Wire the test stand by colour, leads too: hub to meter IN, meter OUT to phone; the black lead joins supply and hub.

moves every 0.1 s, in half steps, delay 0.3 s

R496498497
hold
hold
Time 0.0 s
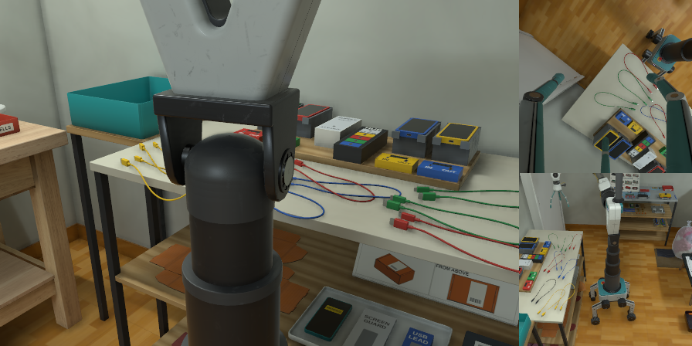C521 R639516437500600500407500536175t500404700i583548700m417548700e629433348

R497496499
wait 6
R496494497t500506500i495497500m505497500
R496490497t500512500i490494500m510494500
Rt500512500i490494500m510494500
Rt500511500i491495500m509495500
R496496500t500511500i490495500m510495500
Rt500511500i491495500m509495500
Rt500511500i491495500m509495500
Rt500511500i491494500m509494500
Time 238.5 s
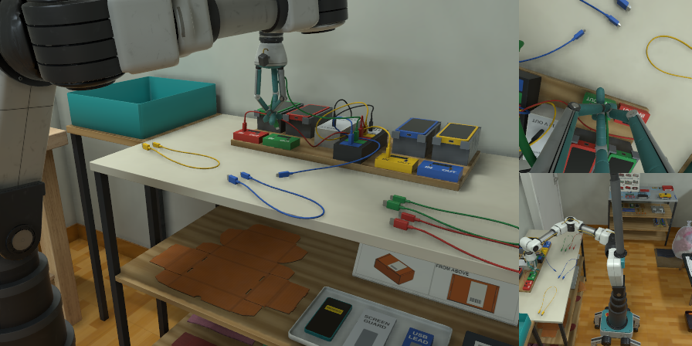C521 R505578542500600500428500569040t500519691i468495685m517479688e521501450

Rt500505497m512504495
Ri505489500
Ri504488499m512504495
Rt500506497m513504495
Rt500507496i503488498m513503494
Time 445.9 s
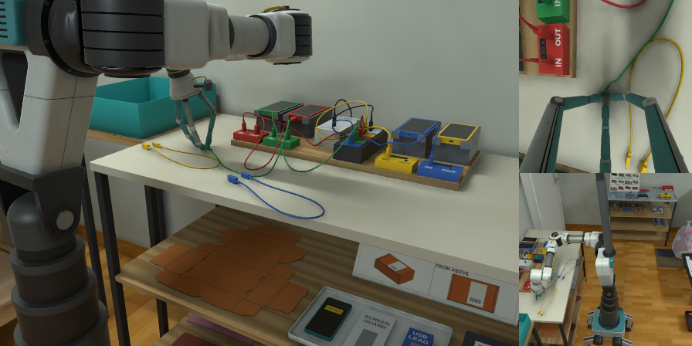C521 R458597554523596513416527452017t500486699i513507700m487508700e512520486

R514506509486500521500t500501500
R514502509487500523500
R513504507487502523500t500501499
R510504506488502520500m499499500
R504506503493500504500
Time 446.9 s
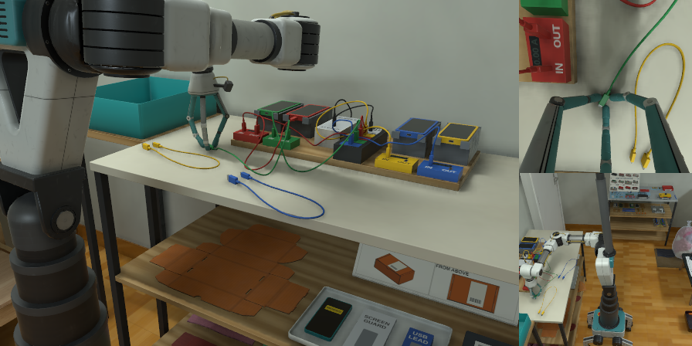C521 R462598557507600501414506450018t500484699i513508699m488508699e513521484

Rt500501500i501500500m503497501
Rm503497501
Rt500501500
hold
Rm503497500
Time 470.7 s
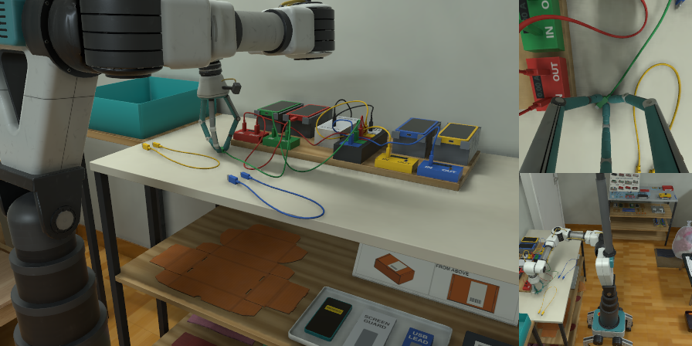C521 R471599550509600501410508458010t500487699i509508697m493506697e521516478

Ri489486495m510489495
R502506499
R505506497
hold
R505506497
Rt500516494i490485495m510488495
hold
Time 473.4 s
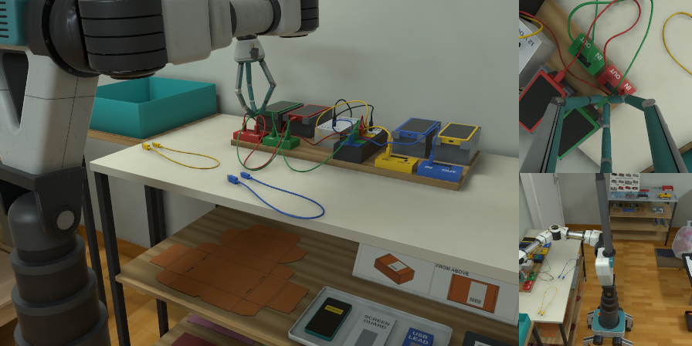C521 R496578571512599498405512529010t500487699i508508698m493506698e514506484

R503504510498498505500
R511510521497496511500
R514510527497496511500
R514506522497498508500
R506500512
hold
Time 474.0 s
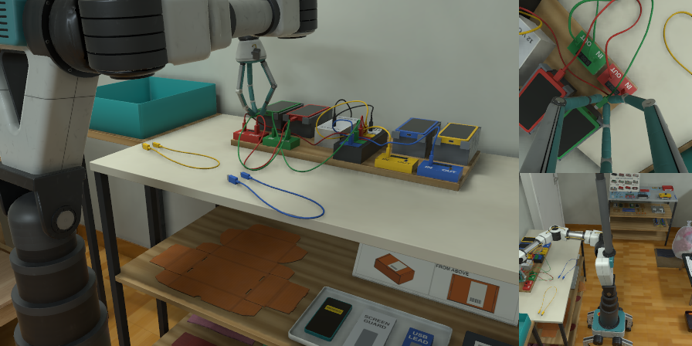C521 R497580573508600497404508528010t500487699i508508698m493506698e512508486

R498498501
hold
hold
hold
hold
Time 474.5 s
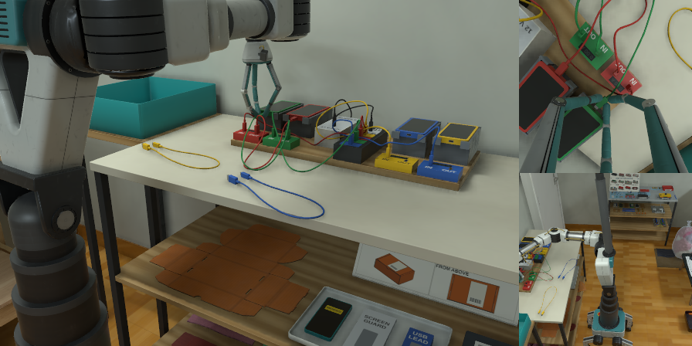C521 R498581576505600496404506527010t500487699i508508698m493506698e510508487

R498498501
R500498504499498498500
R501498506
R501498506
R500496504
R500498504
R500498504t500513496i488490495m509492496
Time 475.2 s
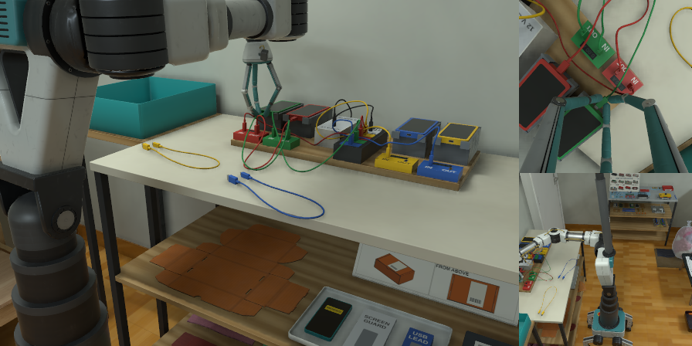C521 R499581577506600496404506526010t500487699i508508698m493506697e509508488

Rt500515495i486489494m511491495
Rt500516494i484488492m512490494
Rm512489494
hold
Ri485487493
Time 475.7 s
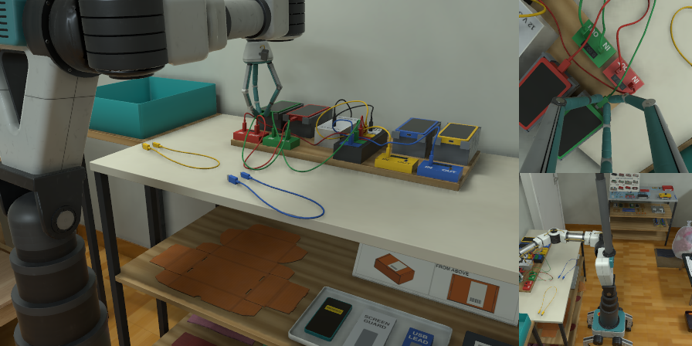C521 R499581577506600495404507526010t500487699i509508698m494507697e508508489

hold
Rt500518494i482486491m514488493
R500496504t500519493i480485490m516487492
R501496506m516486492
hold
Ri479484490
hold
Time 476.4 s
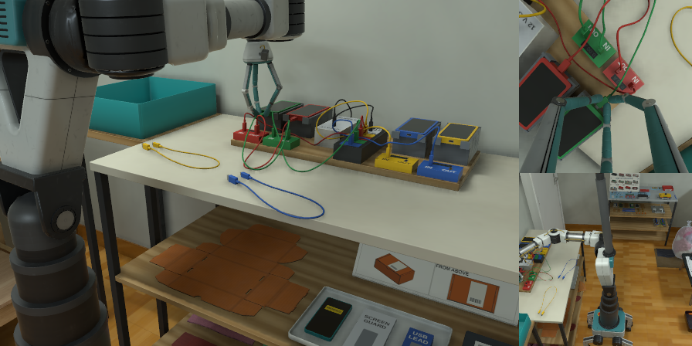C521 R499581577506600495404507526009t500488699i508508698m495507697e507508489

hold
R503498505t500522492i476483488m517485491
R504498507t500522491i476482487m518484490
hold
R502498508
hold
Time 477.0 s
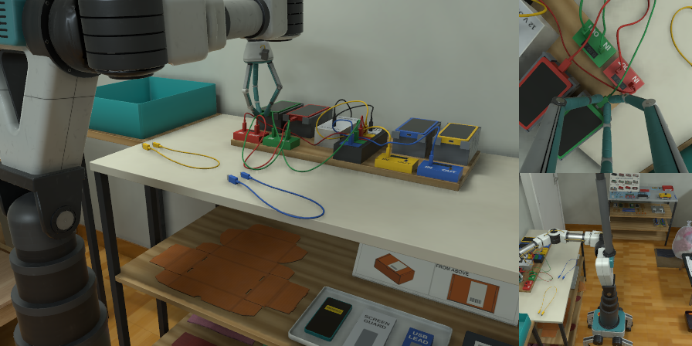C521 R499580577505600495404507526009t500488699i509508698m496507697e507508489

hold
hold
R502498508t501525490i470480484m521481488
R503498510t501526489i469479483m522480487
hold
Rt501527489
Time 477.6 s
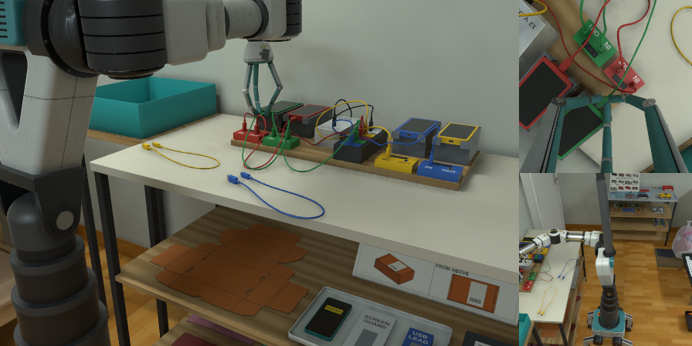C521 R499581578505600495404507526009t500488699i509508698m496507697e506508490

R499496507t501527489i476480486m524482486
Rt501527489
Rt501527489
Rt501527489
Rt501527489
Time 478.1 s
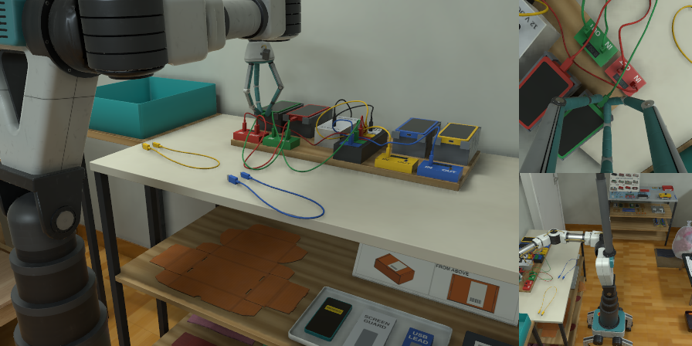C521 R500580578506600495404507527007t500488699i504508697m497506697e506508490

Rt501527489
R497498508503504501500t501527489m523482486
R497498508503508501500t501527489
R498498510502512499500i476481486
R497498511502512499500t501526489
R497498511502512499500t501526489i476481486m522482487
R497498511503512501500
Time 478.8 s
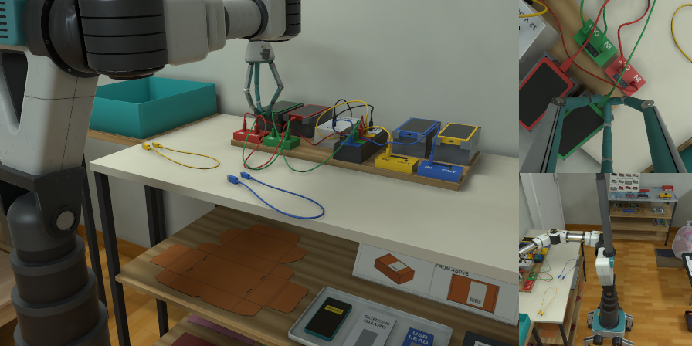C521 R500580578505600495405506530006t500488699i504508697m497507697e505508490

R497498511503512501500t501527489
R497498511502512499500t501527489
Rt501527489
Rt501527489
Rt501527489
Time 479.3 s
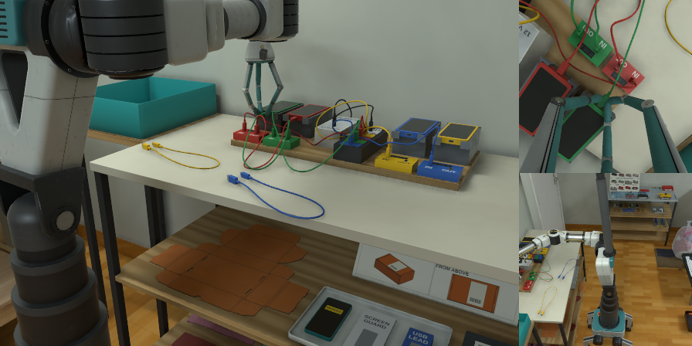C521 R500580579504600494408506539006t500487699i505507697m498506696e504509491

Rt501527489
Rt501527489
Rt501527489
Rt501527489
Rt501527489
R497498508503504501500t501527489
R498498510503506501500t501527489
R497498508504504498500t501527489
R497498508507500496500t501527489
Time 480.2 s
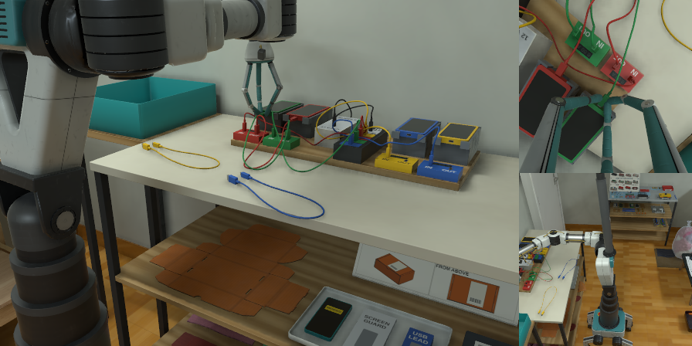C521 R500580579505600494409507542006t500487699i505507697m498506696e504509491

R499498507505496497500t501527489i476482486
R501498506502494499500t501527489
R501498511498496501500t501527489
R501498511497500504500t501527489
R499498512499504503500t501527489
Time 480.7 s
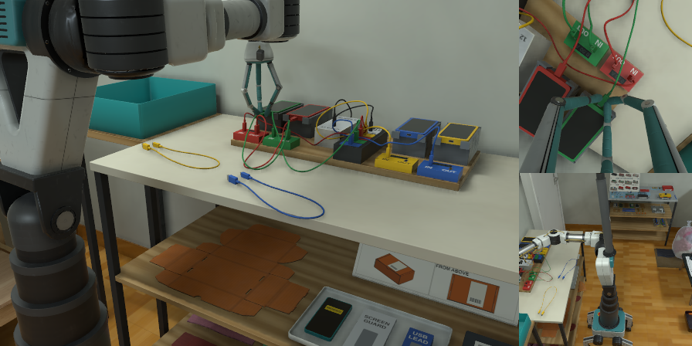C521 R500581579506600496410507543006t500487699i505507697m498506696e505509490

R500498509502504499500t501527489
R499498507504504498500t501527489
R499498507t501527489
Rt501527489
Rt501527489
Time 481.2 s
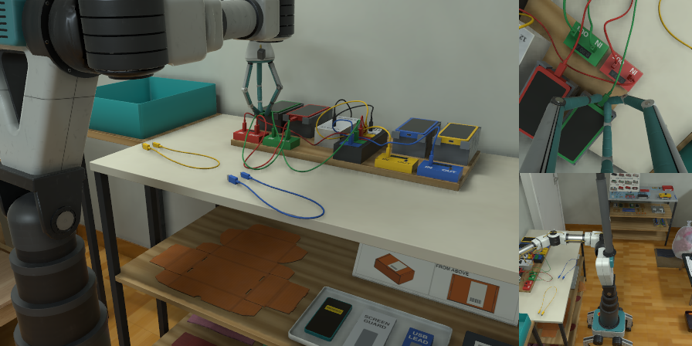C521 R500580579504600494410507544006t500487699i505507697m498506696e503509492

Rt501527489
Rt501527489
Rt501527489
Rt501527489
Rt501527489
R500498509t501527489
R502498508t501527489
R503498510t501527489
Rt501527489
Rt501527489
Rt501527489
Rt501527489
Rt501527489
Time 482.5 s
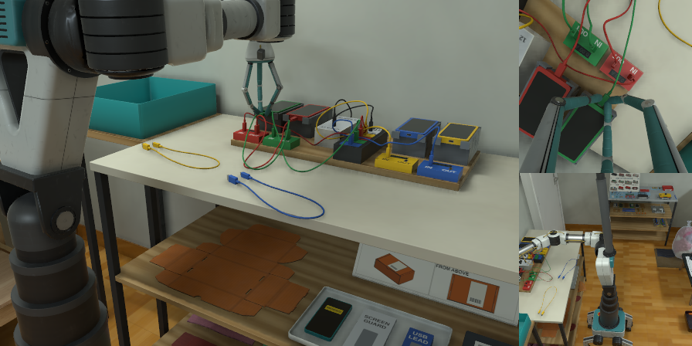C521 R500580579504600494411506545006t500487699i506507697m499506696e503509492

Rt501527489
Rt501527489
Rt501527489
Rt501527489
Rt501527489
R503498510t501527489
Rt501527489
Rt501527489
Rt501527489
R500498504t501527489
Rt501527489
Rt501527489
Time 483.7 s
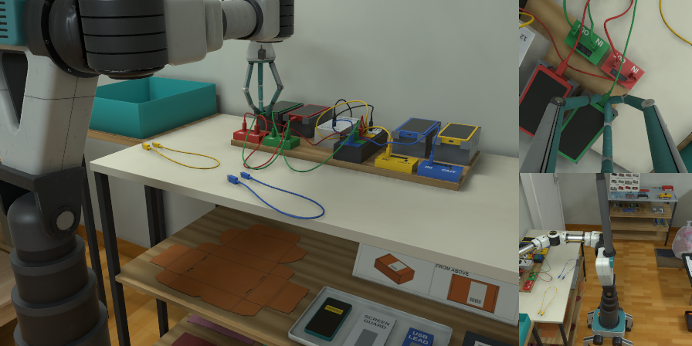C521 R500581580504600494411506545006t500487699i506507697m499506696e503509492

Rt501527489
Rt501527489
Rt501527489
R502498508t501527489
Rt501527489
Rt501527489
Rt501527489
R499498503t501527489e503494496
R497498495t501527489
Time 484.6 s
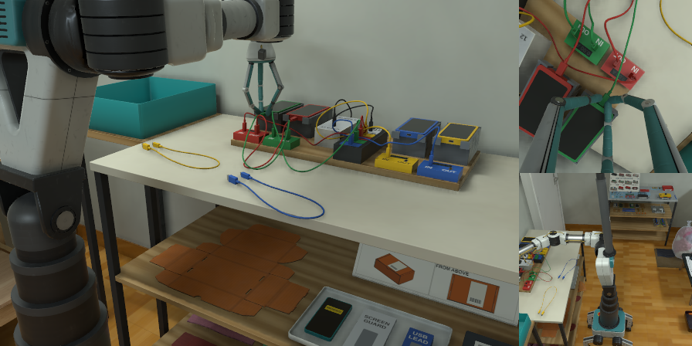C521 R500581580504600494411506545007t500487699i506507697m500506696e502509492

Rt501527489
Rt500521492i481486490m515487491
R496496497t500507498i494495497m506495497
Rt500499500i501500500m500499500
R496498497t500498500i501500500m499500500
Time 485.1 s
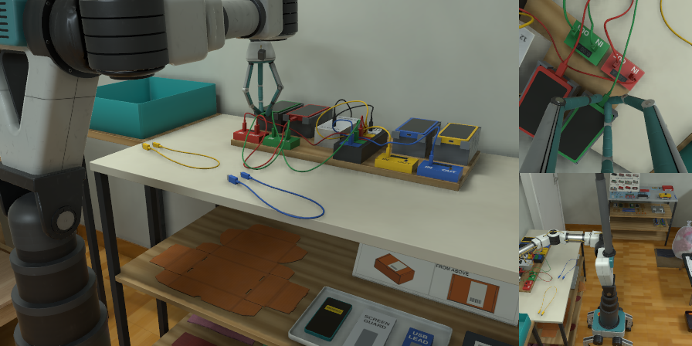C521 R500581580504600495411506545007t500487699i506507697m499506696e504508491

R495498496t500500499m500499500
R495496491t500500499i500499500m499500500
R491490487t500498500i502501500m497501500
R491474487t500497501m497502500
R492456489t500497500
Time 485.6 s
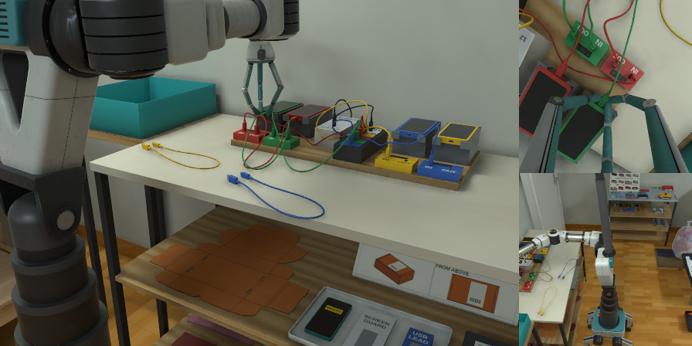C521 R500581579505600495411506545011t500484699i508509698m497507697e505508491

R494444492t500493500i509503501m488505501
R493438495t500493500i511504501m485505502
R494426497i510503501m487503502
R495416498m493501502e482454505
R495420498t500499500i503500501
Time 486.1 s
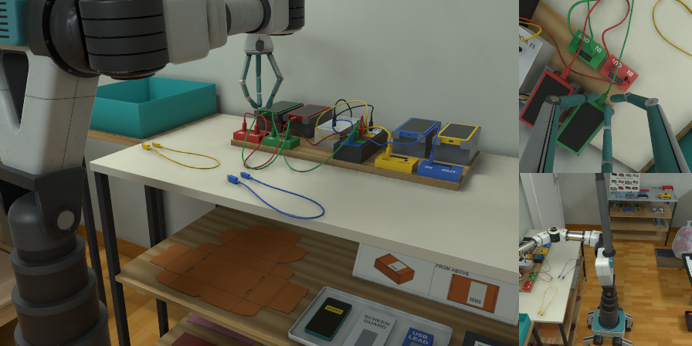C521 R499573577505600495411506545025t500477699i515511698m488511697e507505489

R496434497m498500500
R496460497m499500500
hold
hold
hold
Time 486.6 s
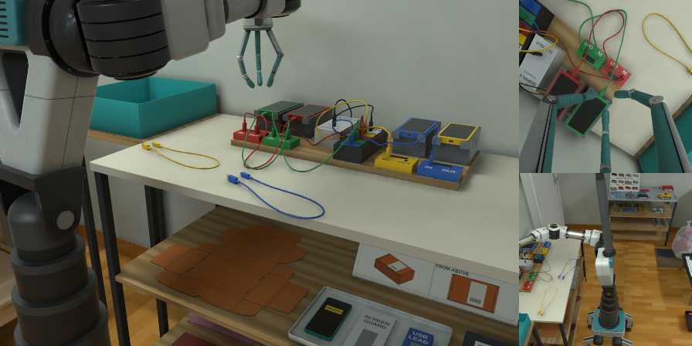C521 R498557577504600495411506545040t500474699i523513700m478513699e505496489

B499500500
B491500500
B476500500
B461500500
B453500500
B453500500
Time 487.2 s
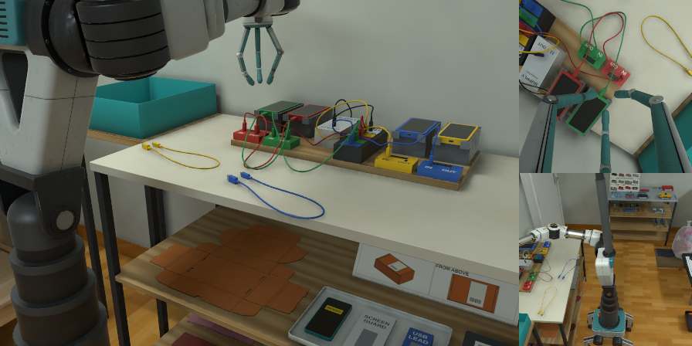C521 R498557576504600495411506545040t500474699i523513700m477513700e504495488

B460500500
B474500500
hold
hold
hold
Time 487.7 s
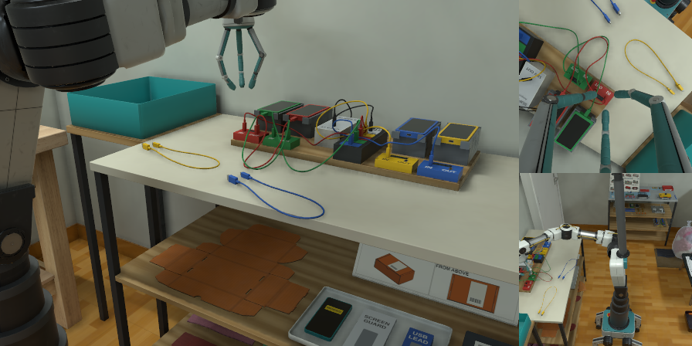C521 R484556555505600495411506545040t500474699i523513700m477513700e490495467

hold
hold
hold
hold
hold
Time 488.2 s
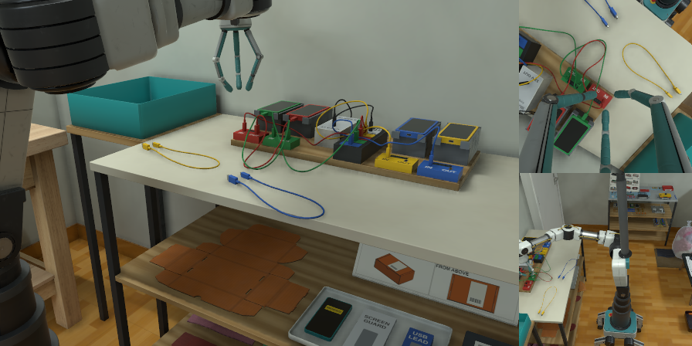C521 R484557555504600495411506545040t500474699i523513700m477513700e490495467

R500506473502520499500i498499500m501499500
R502518447504542498500t500504500i495497500m504497500
R507530419504564500500
R508536403504578500500t500504500i496497500m504498500e596516425
R508540394504586500500t500501500i498499500m501500500
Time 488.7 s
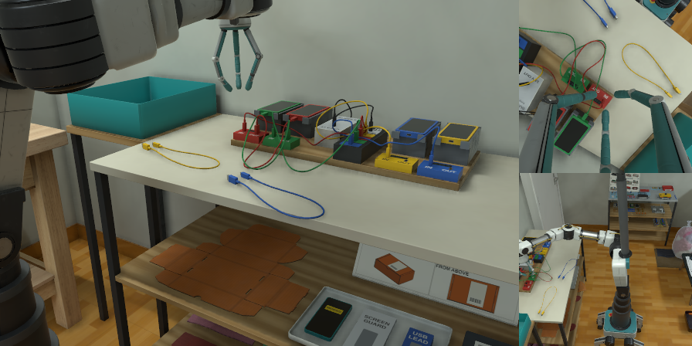C521 R484557554505600495412506547039t500474699i523513700m477513699e492496466

R507540393504588500500t500507498i490495497m509495497
R505540393504588500500t500502500i499500500m502499500
R506540395503588501500t500505499i493496498m507496498
R505540393503588501500t500499501i504502501m497502501e563516413
R507540393503590501500t500499501m497502501e557514411
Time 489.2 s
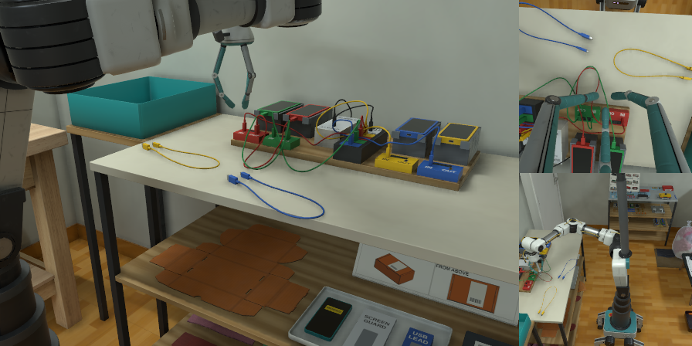C521 R486565534504600497451504587025t500480699i515509699m484509699e513499448

R507540393504590503500e552516410
R508540394502588504500e546520411
R508542403502582504500e541522411
R506542416501574502500
R502544440501560502500
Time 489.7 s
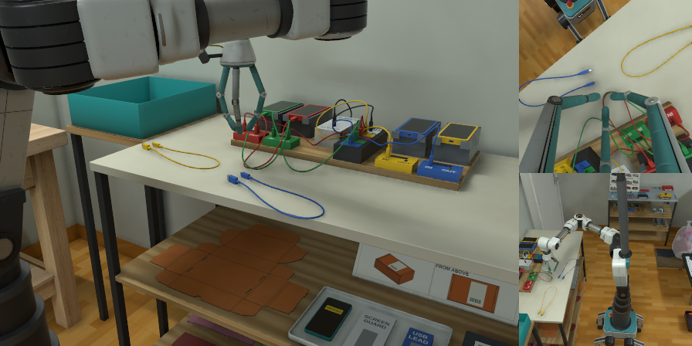C521 R488575508502600499523500597024t500481699i516509699m484509699e528503424

R501544463500544500500
R500532482500526500500
hold
R496502497
hold
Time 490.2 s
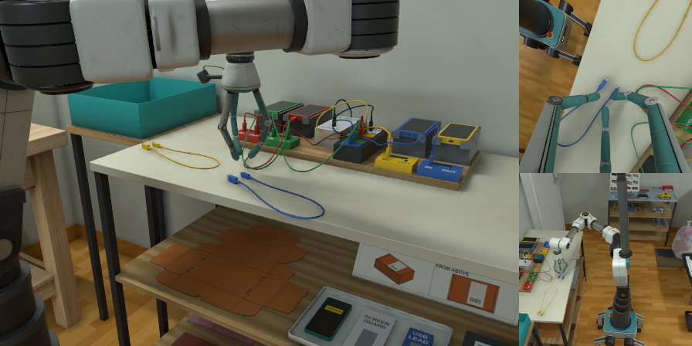C521 R489585493500600500565500576025t500481700i516509699m484510699e533508413

hold
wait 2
R481520503500508500500
R469542505500514500500
R467558506498514501500
R477552503
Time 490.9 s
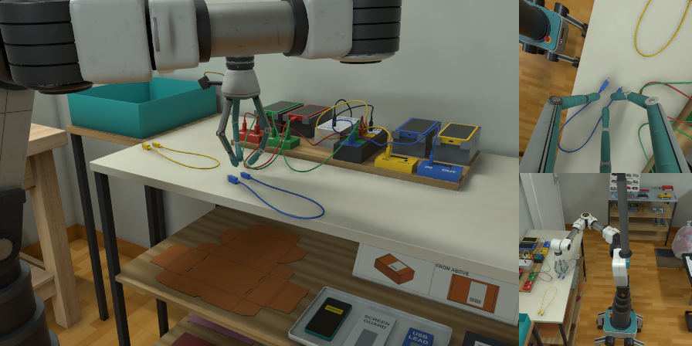C521 R489587493500600500568500574025t500481700i516509699m484510699e533508413

R488534499500504500500
R495516498
hold
hold
hold
